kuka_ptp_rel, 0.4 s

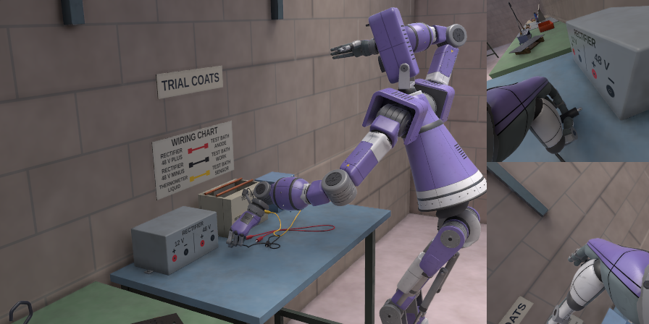R joints 35 142 46 135 -97 56 -1, 389 -89 681, 77 61 -16, 61 -79 -6, 96, tips 15 -12 123, 21 106 124, 4 106 125, -13 107 122. L joints 41 50 -25 77 13 -73 111, 508 526 29, 32 0 -95, 1 -100 1, 1, tips 20 -36 105, 18 -58 107, 7 -45 63, -10 -43 56. Torso joints 467. Base. Camera -596 2047 784, 55 -80 -23, -83 -56 -5

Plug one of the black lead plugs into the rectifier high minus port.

R: PTP_REL {A1 0.01, A2 -0.02, A3 0.00, A4 -0.06, A5 0.03, A6 0.00, A7 -0.08}
L: PTP_REL {A1 -10.57, A2 4.67, A3 1.58, A4 10.44, A5 0.58, A6 0.05, A7 7.49}
L: GRIP(0.0)
